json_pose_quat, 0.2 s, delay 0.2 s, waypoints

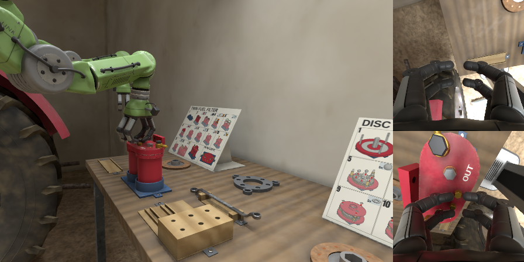R 449 32 956, -5 13 -99, -93 -36 0, 14, tips 18 -15 131, 18 15 131, -18 14 130, -18 -15 131. L 529 458 1032, 0 0 -100, -24 -97 0, 15, tips 19 15 131, 18 -16 131, -18 -15 131, -18 16 131. Base. Camera 195 -734 1109, 54 83 -14, 84 -54 2
{"right": {"position": [0.449, 0.032, 0.956], "rotation": [0.037, -0.823, 0.563, 0.057], "gripper": 0.014, "thumb": [0.018, -0.015, 0.131], "index": [0.018, 0.015, 0.131], "middle": [-0.018, 0.014, 0.130], "ring": [-0.018, -0.015, 0.131]}, "left": {"position": [0.529, 0.458, 1.032], "rotation": [0.002, 0.993, -0.119, -0.002], "gripper": 0.015, "thumb": [0.019, 0.015, 0.131], "index": [0.018, -0.016, 0.131], "middle": [-0.018, -0.015, 0.131], "ring": [-0.018, 0.016, 0.131]}, "base": [0.000, 0.000, 0.000]}

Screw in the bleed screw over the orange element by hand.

{"right": {"position": [0.439, 0.020, 0.957], "rotation": [0.008, -0.990, 0.120, 0.072], "gripper": 0.015, "index": [0.018, 0.015, 0.130], "ring": [-0.018, -0.014, 0.130]}, "left": {"position": [0.528, 0.458, 1.032], "thumb": [0.019, 0.016, 0.131], "ring": [-0.018, 0.015, 0.131]}}
